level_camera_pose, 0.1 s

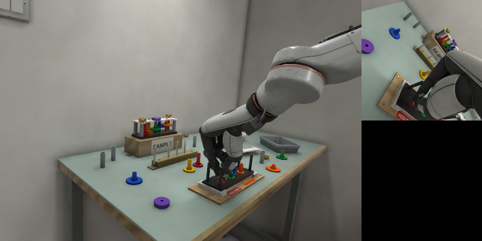R 118 211 530, 13 95 28, -72 -10 69, 0, tips 24 58 175, 24 72 177, 7 47 118, -14 58 83, -31 58 75. Base. Camera 1065, 1 17 99, 100 -7 0
R529553382513595528428490569000t500500500i500500500m500500500r500500500l500500500 B500500500

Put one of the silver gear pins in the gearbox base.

R529553383t500509497i501493498m501503509l501500500
